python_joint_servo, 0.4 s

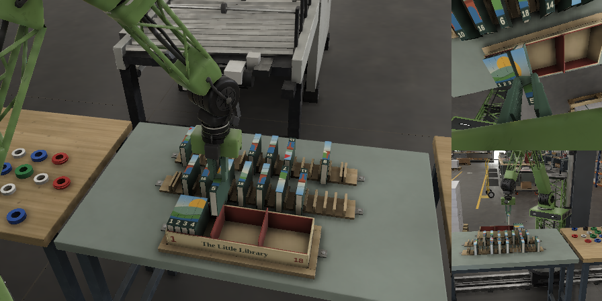R joints 4 28 120 -4 35 -37, 697 -56 185, -4 -4 -100, 59 -81 0, 18. Torso joints 640. Base. Camera 199 -758 933, 48 64 -61, 77 -63 -6
arm.servo_j([0.073, 0.486, 2.088, -0.072, 0.611, -0.639])
arm.gripper.move(0.018)
torso.move(0.640)
base.move(0.000, 0.000, 0.000)

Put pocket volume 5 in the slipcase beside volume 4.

arm.servo_j([0.046, 0.481, 2.172, -0.086, 0.543, -0.596])
arm.gripper.move(0.009)
